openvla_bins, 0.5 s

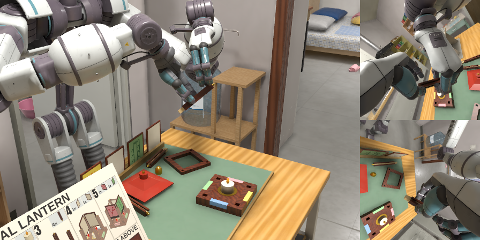R 31 -68 1245, 62 78 4, 8 -12 99, 11, tips 21 39 153, 33 71 155, 8 71 154. L 77 -121 1230, 20 98 5, 11 -8 99, 29, tips 21 -34 153, 33 -82 155, 9 -83 154. Base. Camera 734, -1 -91 -41

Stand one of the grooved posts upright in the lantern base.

128 128 128 128 128 128 0 128 128 128 128 128 128 128 128 128 132 145 129 128 128 128 63 128 128 128 128 128 128 128 128 128 128 128 128
